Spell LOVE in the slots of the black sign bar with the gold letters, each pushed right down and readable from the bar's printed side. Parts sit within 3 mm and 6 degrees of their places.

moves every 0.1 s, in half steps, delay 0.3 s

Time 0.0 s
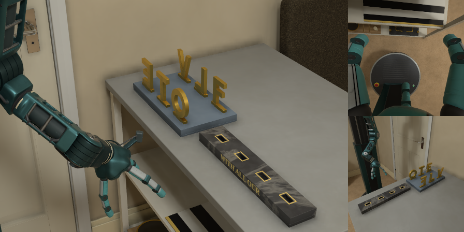C531 R472719526544589514504513401148t500416653i573542653m427542653e399633526

hold
R504486498502500500500t500506500i495497500m505497500
R508466495506498498500t500512500i490494500m510494500
R527452488518494497500t500511500i490494500m510494500
R549448481530490496500t500509500i491495500m509495500
R565442493534484496500t500506500i491495500m509495500
R567436523528478500500t500505500i491495500m509495500
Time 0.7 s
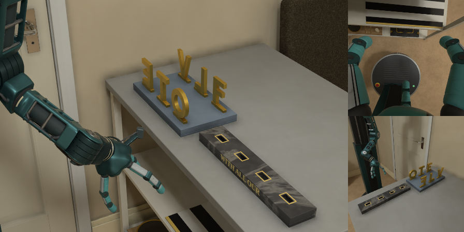C531 R473715526544588517505517402133t500425653i565538653m435538653e399633527

R563430549522474506500t500505500i491495500m509495500
R556428562518472507500t500507500i491495500m509495500
R553428566515470509500t500508500i490494500m510494500
R555428568515470511500t500508500i490494500m510494500
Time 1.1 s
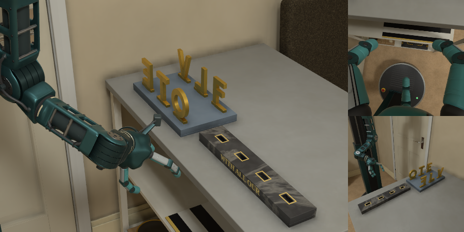C531 R486702528541582541517537409111t500433653i554531653m446531653e411636522

R554434564513472511500t500508500i490494500m510494500
R546442557509474511500t500508500i490494500m510494500
R537462545507480509500t500508500i491495500m509495500
R524490532506488504500t500509500i495497500m505497500
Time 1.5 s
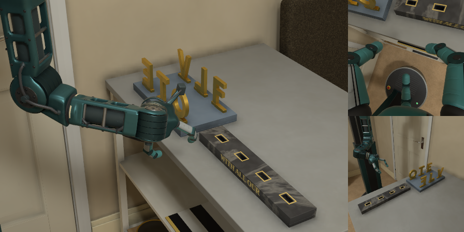C531 R496687543524579556532548418087t500443653i543525653m457525653e423638513

R513504519504494502500t500512500i497498500m503498500
Rt500501499i497498499m503498499
Rt500510497i485491495m515491495
Rt500504500i500500499m501500500
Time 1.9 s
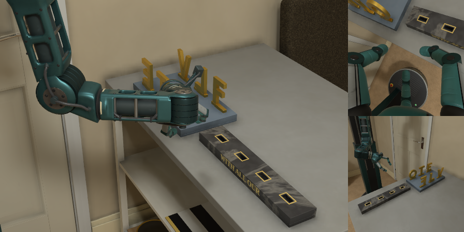C531 R503681551512578561540553425066t500454653i534519653m466519653e437637511

Ri503502501
Rt500501501i507504502m493504502 B500500503
Rt500501500 B500500509
B500500519
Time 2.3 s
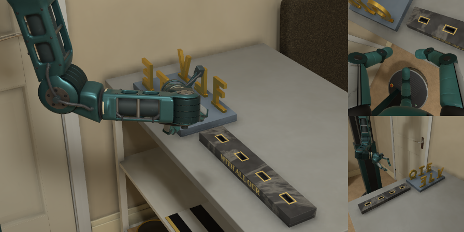C531 R503681552512578562540553425050t500462652i527516651m473516651e438637511

B500500530
B500500540
R500500502 B500500548
B500500555
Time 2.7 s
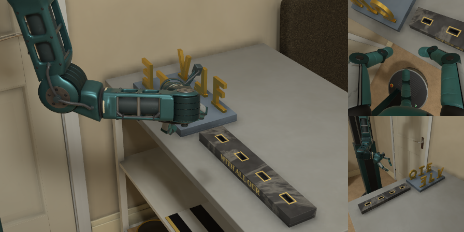C531 R501681555510578562543553427057t500463652i532518652m468518653e438637512

B500500562
B500500569
R498500502 B500500575
R498500502500498500500 B500500579
